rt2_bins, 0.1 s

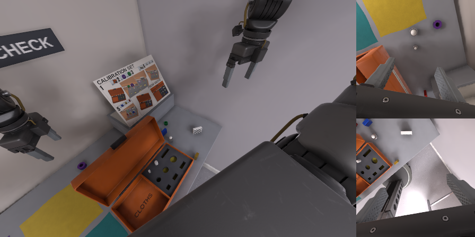R 359 -432 477, 0 0 -100, 0 -100 0, 110. L 521 245 325, -1 0 -100, 98 -18 -1, 75. Base. Head -30 48. Camera 119 -39 706, 58 -33 -74, -50 -87 0

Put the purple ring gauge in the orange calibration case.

0 128 128 128 128 128 128 0 134 135 116 127 129 143 90 128 128 128 128 128
